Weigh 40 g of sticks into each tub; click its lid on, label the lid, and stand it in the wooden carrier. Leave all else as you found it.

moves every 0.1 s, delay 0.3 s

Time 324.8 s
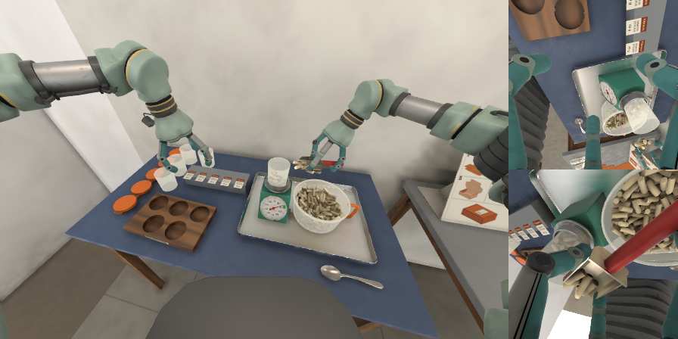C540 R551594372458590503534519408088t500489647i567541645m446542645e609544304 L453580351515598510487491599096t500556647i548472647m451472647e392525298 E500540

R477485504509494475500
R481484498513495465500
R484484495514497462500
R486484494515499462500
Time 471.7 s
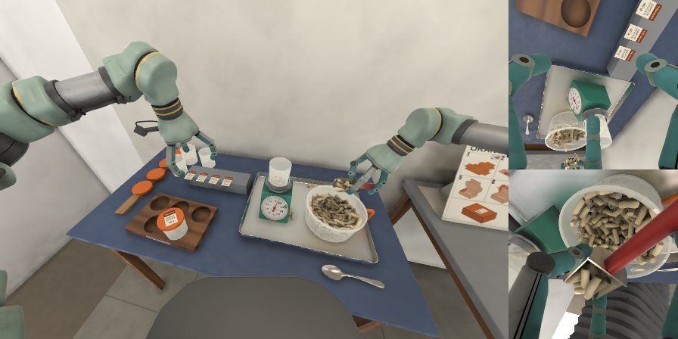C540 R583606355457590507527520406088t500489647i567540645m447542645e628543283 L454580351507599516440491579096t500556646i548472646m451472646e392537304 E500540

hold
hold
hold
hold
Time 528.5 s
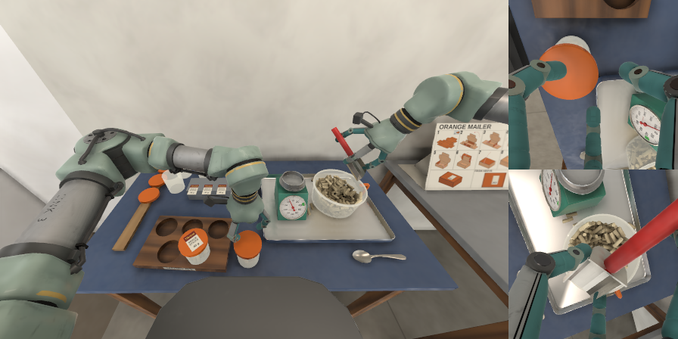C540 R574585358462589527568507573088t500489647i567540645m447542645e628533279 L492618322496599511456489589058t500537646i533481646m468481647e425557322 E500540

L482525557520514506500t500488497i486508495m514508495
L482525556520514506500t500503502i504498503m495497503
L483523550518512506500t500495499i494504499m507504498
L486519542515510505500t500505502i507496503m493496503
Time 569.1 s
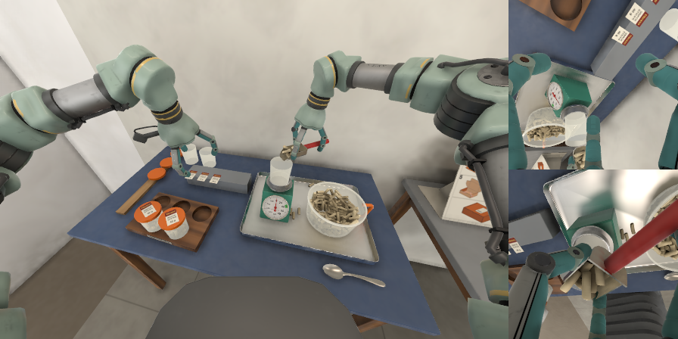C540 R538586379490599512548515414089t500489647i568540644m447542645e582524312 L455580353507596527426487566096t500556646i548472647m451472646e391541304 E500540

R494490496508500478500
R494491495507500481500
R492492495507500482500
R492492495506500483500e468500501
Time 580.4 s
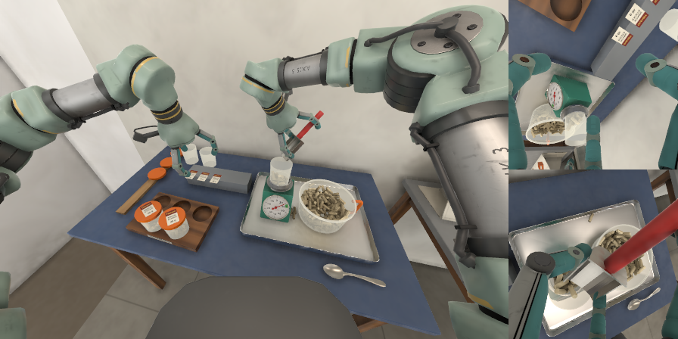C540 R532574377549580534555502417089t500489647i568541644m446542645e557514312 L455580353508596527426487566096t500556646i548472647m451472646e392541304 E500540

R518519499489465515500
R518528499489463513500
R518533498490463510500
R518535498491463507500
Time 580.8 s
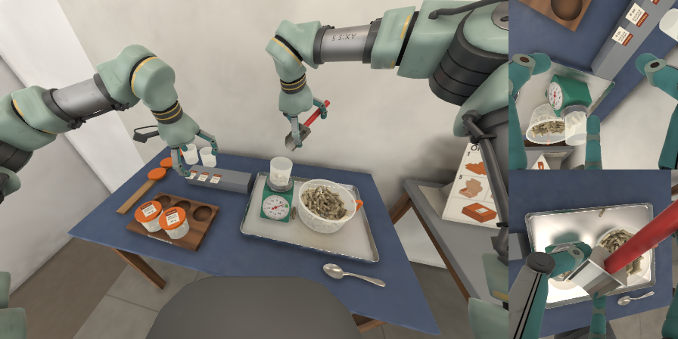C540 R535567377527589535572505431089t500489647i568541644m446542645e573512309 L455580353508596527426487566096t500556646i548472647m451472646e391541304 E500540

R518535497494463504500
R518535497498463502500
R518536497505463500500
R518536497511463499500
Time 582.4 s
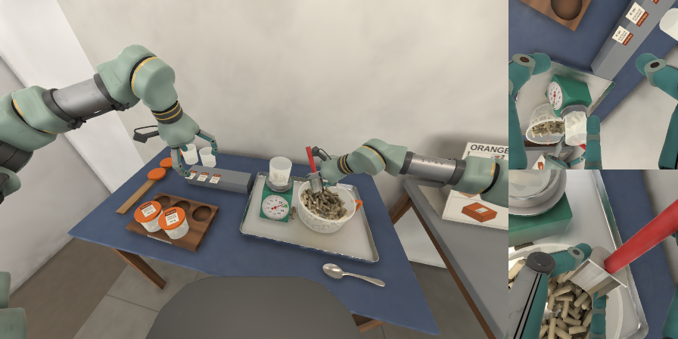C540 R554617371463576553583501556089t500489647i568541644m446542645e625559290 L455580353507596527426487566096t500556646i548472647m451472646e391541304 E500540

R507520487495500498500
R507516485492500497500
R507509482493500497500
R508504478495500498500
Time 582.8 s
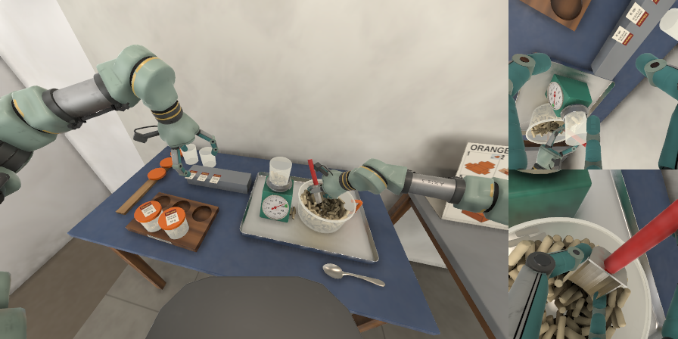C540 R557627366462575554583501556089t500489647i568541644m446542645e628564287 L455580353507596527426487566096t500556646i548472647m451472646e391541304 E500540

R508500477495500498500
R508497478492500497500e503489497
R506496481489500496500
R505494483488500495500
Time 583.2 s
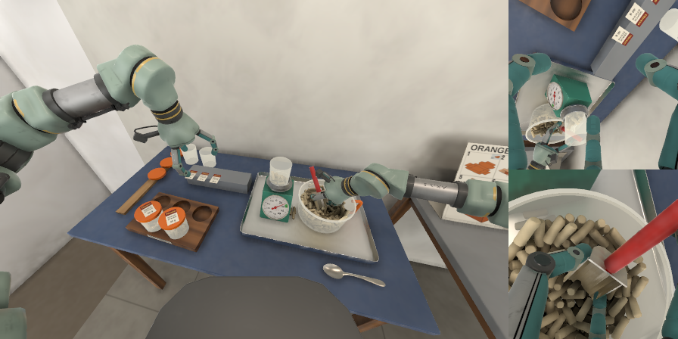C540 R560631361465580549582502556089t500489647i568541644m447542645e629564285 L455580353508596527426487566096t500556646i548472647m451472646e391541304 E500540

R504492485487501495500
R504488488487500495500
R502485493486500494500
R500483497484500494500
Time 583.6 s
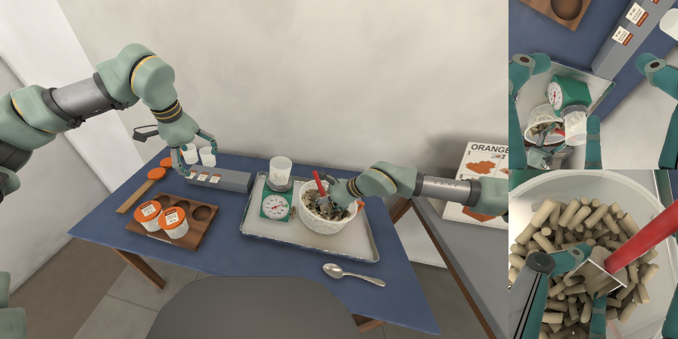C540 R562631354468586540583505556089t500489647i568541644m446542645e630560284 L455579353507596527426487566096t500556646i548472647m451472646e391541304 E500540

R498481503483501493500
R496481507481501492500
R495481511477500490500
R493482514473500489500
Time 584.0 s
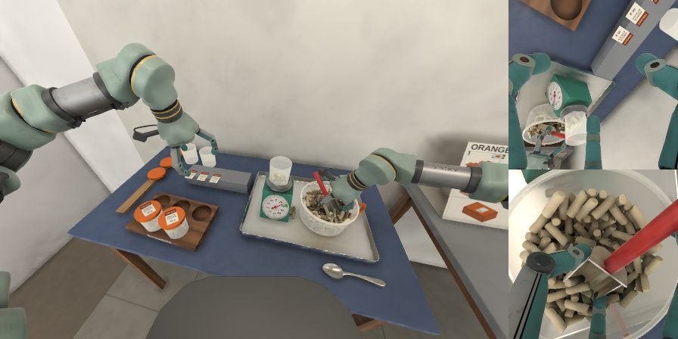C540 R563627351474593526583508555089t500489647i568541644m446542645e627555287 L455579353507596527426487566096t500556646i548472647m451472646e391541304 E500540

R491483518471500488500
R490485521472500488500
R493483518476508492500
R500479511482522496500
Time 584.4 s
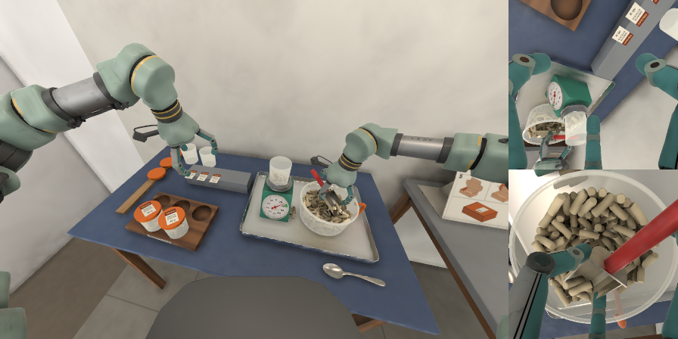C540 R563622354484599501584513552089t500489647i568541644m446542645e616547300 L455579353507596527426487566096t500556646i548472647m451472646e391541304 E500540

R508476505487535498500
R513476501490541498500
R515479500492542499500
R515482500494542500500
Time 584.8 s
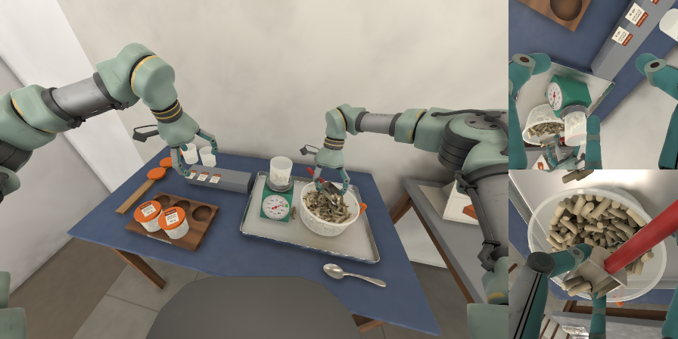C540 R561616359492596472590519540089t500489647i568541644m446542645e596543313 L455580353508596527426487566096t500556646i548472647m451472646e392541303 E500540

R515487499496542500500
R516490499498542500500
R516493497499542500500
R517494496500543501500
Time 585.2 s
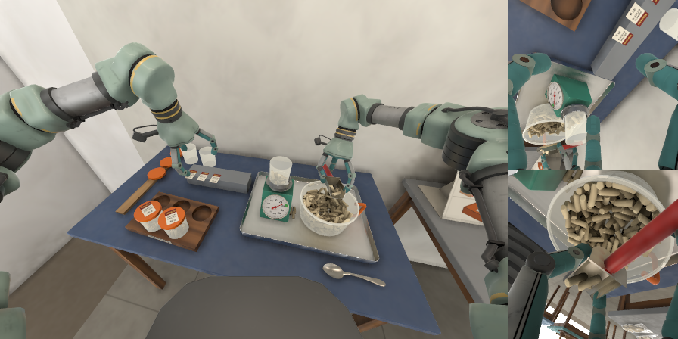C540 R564609360479593469598519491089t500489647i568541644m446542645e598542311 L455579353508596527426487566096t500556646i548472647m451472646e391541304 E500540

R517496494500543502500e536504472
R517496492499543503500
R517496491498543503500
R517496490498543503500
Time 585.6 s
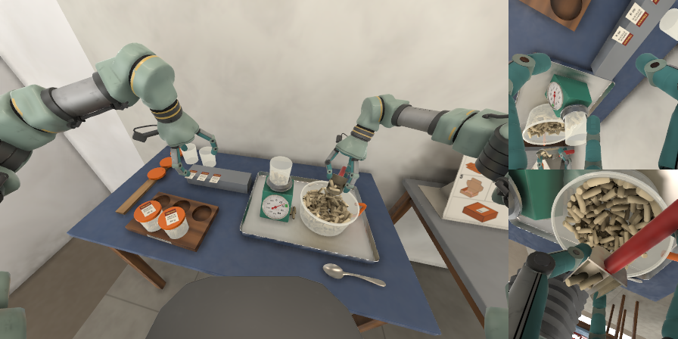C540 R569607360466592481582519445089t500489647i568541644m446542645e610544303 L455579353508596527426487566096t500556646i548472647m451472646e391541304 E500540

R513496492499535503500
R508497495499521502500
hold
hold
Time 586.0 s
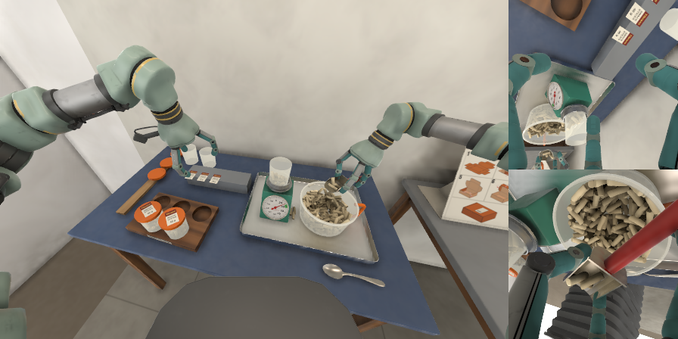C540 R575606358458591500544520412089t500489647i568541644m446542645e623546292 L455580353507596527426487566096t500556646i548472647m451472646e391541304 E500540

hold
hold
hold
R499498498
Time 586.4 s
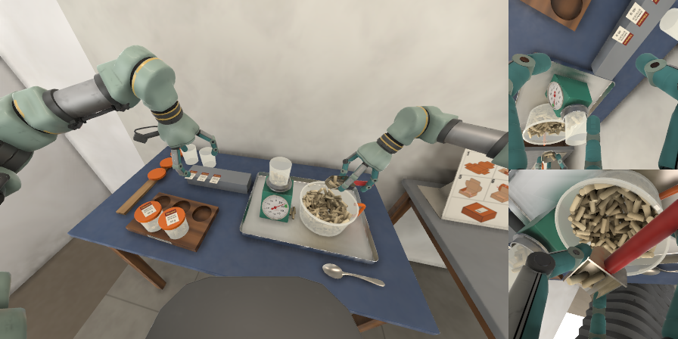C540 R577606358457590507527520406089t500489647i568541644m446542645e626547287 L455580353507596527426487566096t500556646i548472647m451472646e391541304 E500540

R498498498
hold
hold
hold
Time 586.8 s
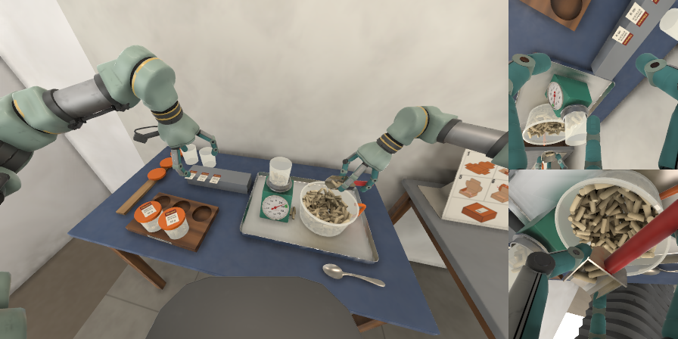C540 R577606358457590507527520406089t500489647i568541644m446542645e626547287 L455580353507596527426487566096t500556646i548472647m451472646e391541304 E500540

R498496499
R492489503
R484480508
R470476517500498500500
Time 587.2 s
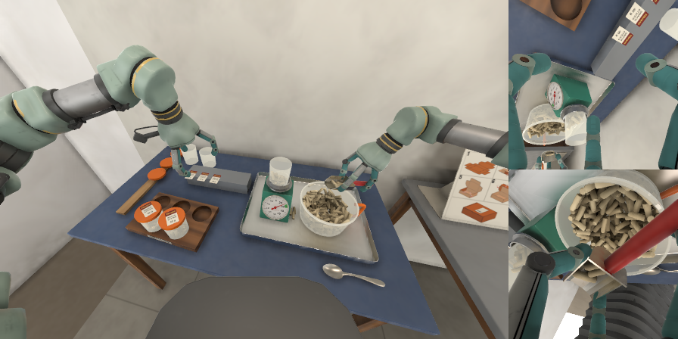C540 R577606358457590507527520406089t500489647i568541644m446542645e626547287 L455580353507596527426487566096t500556646i548472647m451472646e391541304 E500540

R459476524500496500500
R450478529500494501500
R448479531500494501500
R447480531499495501500
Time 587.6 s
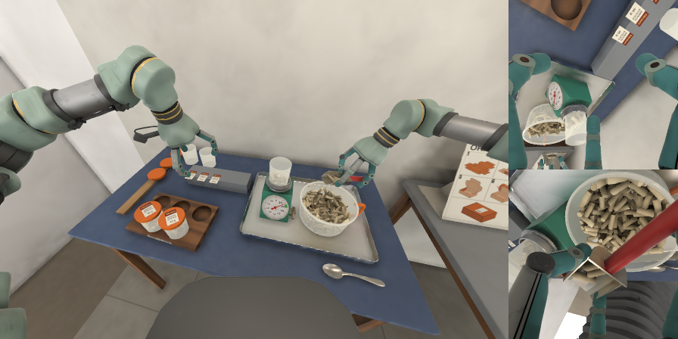C540 R573601360457590507527520406089t500489647i568541644m446542645e623544290 L455580353507596527426487566096t500556646i548472647m451472646e391541304 E500540

R449481530500495501500
R454482526500495501500
R461484522501496499500
R470485513504495488500
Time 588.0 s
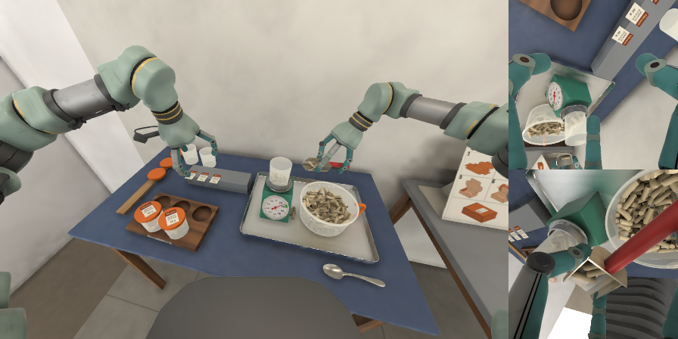C540 R556595371456590503533519408089t500489647i568541644m446542645e610541303 L455580353507596527426487566096t500556646i548472647m451472646e391541304 E500540

R476485506509494475500
R481483498513495465500
R484484495514497461500
R486484493514499462500e450457498
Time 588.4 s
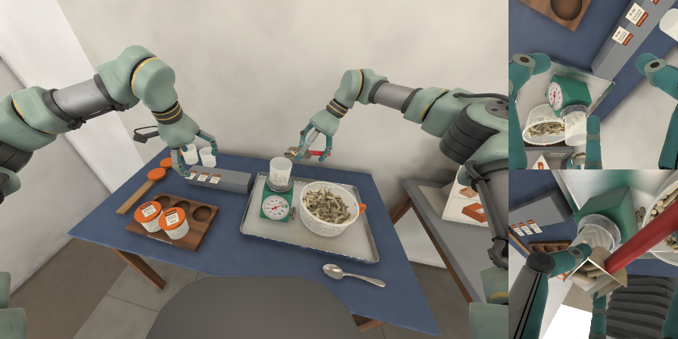C540 R542590379458591501539519410089t500489647i568541644m446542645e594538312 L455580353507596527426487566096t500556646i548472647m451472646e391541304 E500540

R488485494514500463500
R491486495512500468500
R493489496510500473500
R494491496508500478500
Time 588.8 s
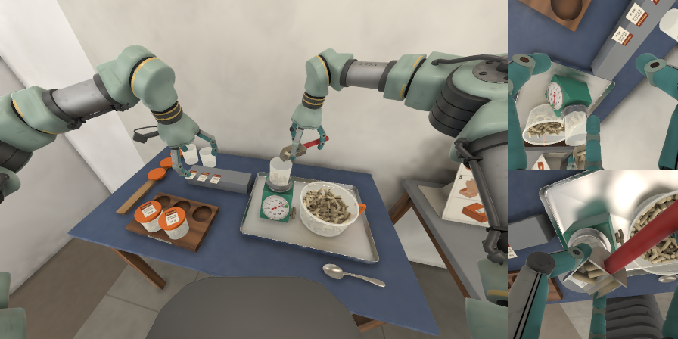C540 R537585379498599514550513414089t500489647i568541644m446542645e580523313 L455580353508596527426487566096t500556646i548472647m451472646e391541304 E500540

R494492496507500481500
R492491495507500482500
R491492495507500483500
R493494495505500488500
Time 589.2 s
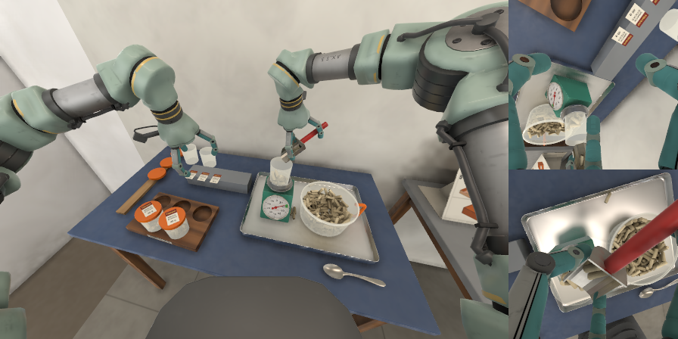C540 R535581378531591527554506416089t500489647i568541644m446542645e565514311 L455580353508596527426487566096t500556646i548472647m451472646e391541304 E500540

hold
R501498498501500498500
hold
R502499499
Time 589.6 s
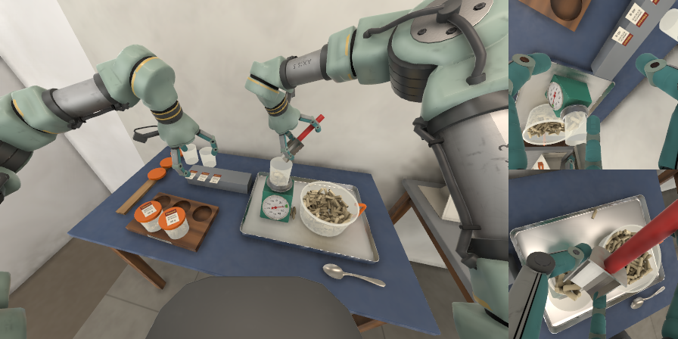C540 R533578377548581534555502416089t500489647i568541644m446542645e553510310 L455580353508596527426487566096t500556646i548472647m451472646e391541304 E500540

hold
hold
hold
hold
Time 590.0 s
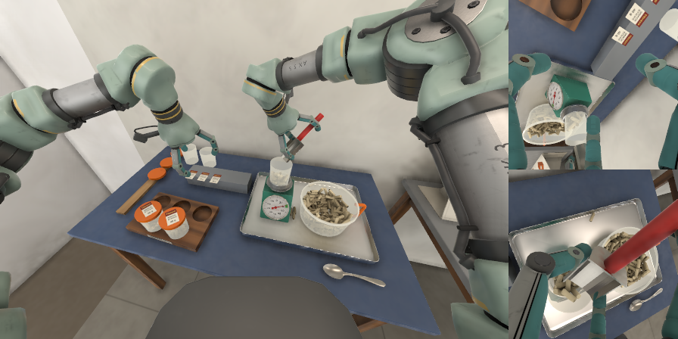C540 R533578377550580534555502416089t500489647i568541644m446542645e552510310 L455580353508596527426487566096t500556646i548472647m451472646e391541304 E500540

R502500498
R503500499
hold
hold
hold
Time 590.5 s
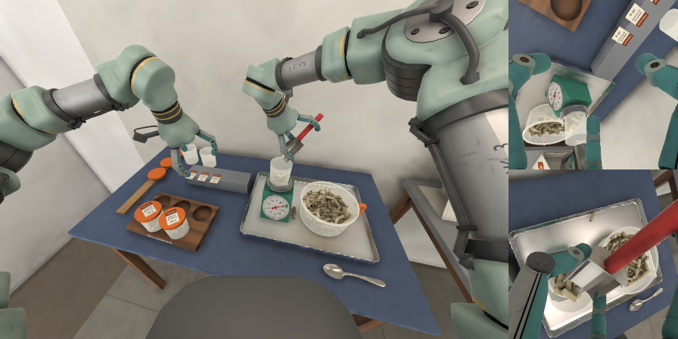C540 R532578377550580534555502416089t500489647i568541644m446542645e552510310 L455580353508596527426487566096t500556646i548472647m451472646e391541304 E500540

hold
R506488494e508499500
R513478490500502500500e514494496
R521478485500511501500
R528488480501522503500
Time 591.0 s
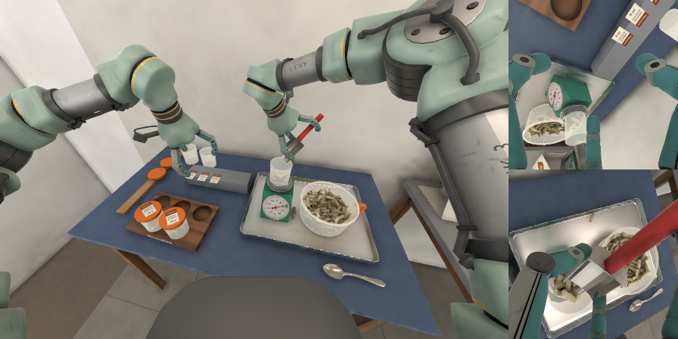C540 R533578377550580534555502416089t500489647i568541644m446542645e553510310 L455580353508596527426487566096t500556646i548472647m451472646e391541304 E500540

R534499476502530503500
R539505473502534504500e521506502
R543509470502534503500e529509503
R545510468502535504500e535510502 L504499499
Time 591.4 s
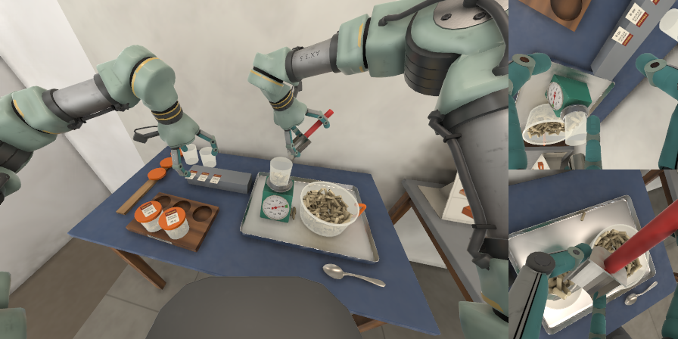C540 R538573373552580529546503411089t500489647i568541644m446542645e557508308 L455580353508596527426487566096t500556646i548472647m451472646e391541304 E500540

R547510467502534503500 L518500502499500501500
R547509467502535503500 L535502506
R547510467501534503500e541512496 L555504510497501501500
R547510468501535504500e546517495 L568505513497500501500
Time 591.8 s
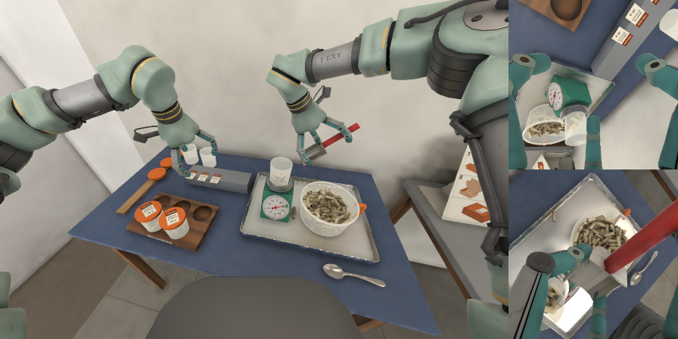C540 R552576364556582510507507401089t500489647i568541644m446542645e567509308 L455580353508596527426488566096t500556646i548472647m451472646e392541304 E500540

R548511468501534504500 L576506515497500501500
R548510467502534504500 L578507515497500501500
R547509466502534503500 L577507514497500501500
R545508467502534503500 L576507514497500501500
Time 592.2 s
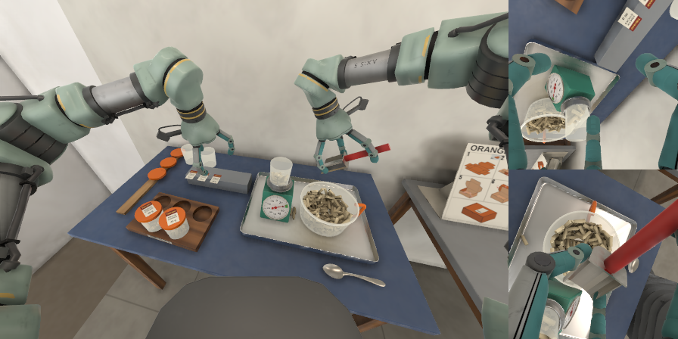C540 R568580352552585489467508406089t500489647i568541644m446542645e582512306 L470582356507597524427489567096t500556646i548472647m451472646e405540312 E500540

R540507470501531503500 L575507514498500501500
R533506475501525502500 L574507514498501501500
R521504484501516501500 L566506513
R509501492 L554504510499500500500
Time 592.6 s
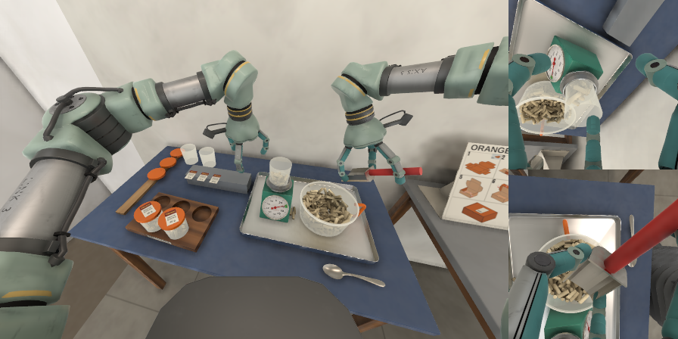C540 R583583341540587472432508427089t500489647i568541644m446542645e598516300 L496584361505598520427490567096t500556646i548472647m451472646e430539321 E500540

R501499497500502500500 L533502506
hold
hold
hold
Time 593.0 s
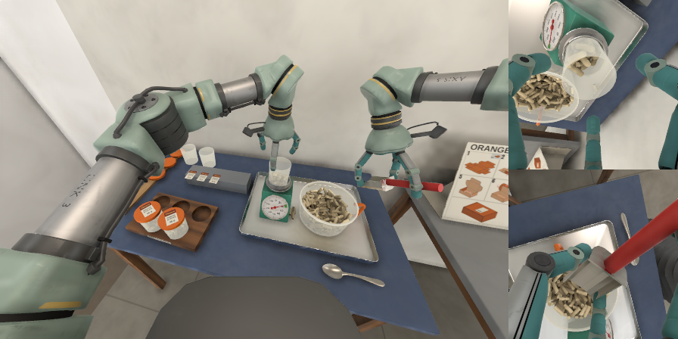C540 R592586335531588465417507445089t500489647i568541644m446542645e607519295 L519587366504598517427491568096t500556646i548472647m451472646e456540321 E500540

hold
L499498499500500500500
hold
R498498499
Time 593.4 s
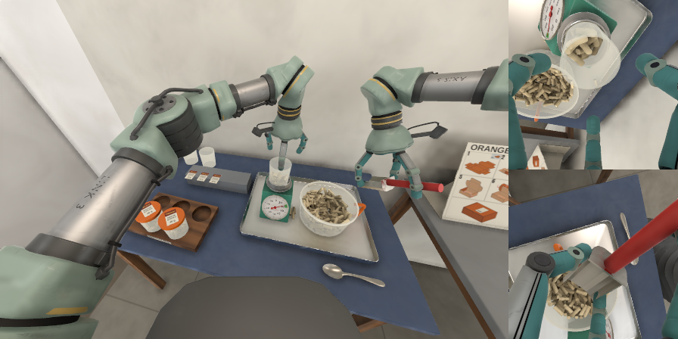C540 R592586335531588465417507445089t500489647i568541644m446542645e608519294 L523588367504598517427491568096t500556646i548472647m451472646e461540321 E500540

hold
hold
L496515498
L495531498
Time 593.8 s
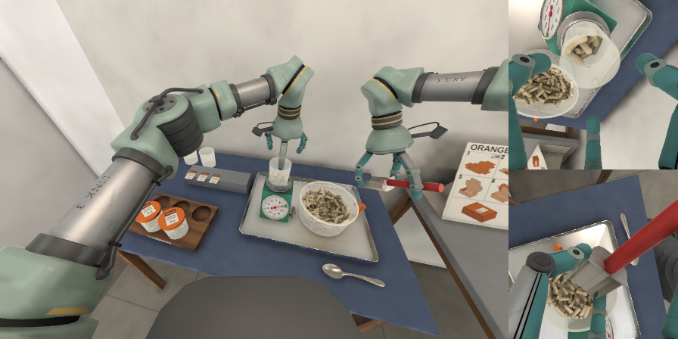C540 R592586335531588465417507445089t500489647i568541644m446542645e608519294 L523587367504599517427491568096t500556646i548472647m451472646e461540321 E500540

L495543498
R498498499 L497540498e495532505
L498526498500500499500e499523504
Le500515502
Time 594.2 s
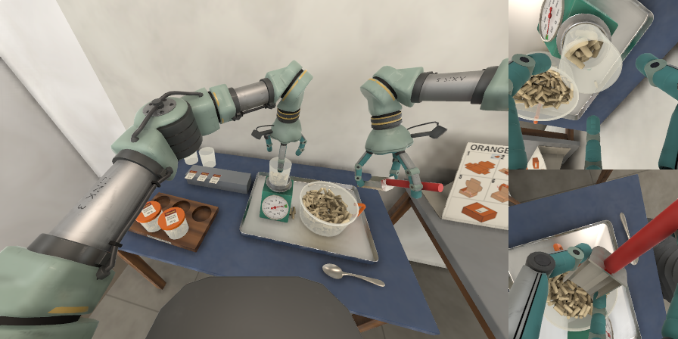C540 R592586335531588465417507445089t500489647i568541644m446542645e607519295 L523592368504598517427491568096t500556646i548472647m451472646e460543322 E500540

hold
L499499498
hold
R499499499 Lt500496500i496502500m504502500
